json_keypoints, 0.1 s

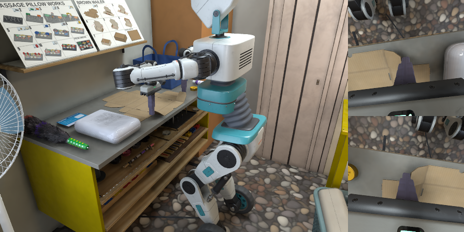R 398 -212 43, 2 0 -100, -4 100 0, 0. L 381 159 42, 2 0 -100, -4 100 0, 0. Base. Camera -455 1198 624, 50 -76 -42, -84 -55 -2
{"right": {"points": [395.9, -212.2, 162.6, 398.9, -222.1, 42.6, 398.0, -202.1, 42.6]}, "left": {"points": [378.5, 158.5, 162.1, 381.0, 169.0, 42.1, 381.9, 149.0, 42.1]}, "base": [0.0, 0.0, 0.000]}

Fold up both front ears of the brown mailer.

{"right": {"points": [388.4, -196.2, 183.5, 397.3, -199.4, 63.5, 396.4, -179.0, 64.6]}, "left": {"points": [373.2, 142.0, 183.6, 381.4, 146.2, 63.5, 382.3, 125.9, 64.6]}}
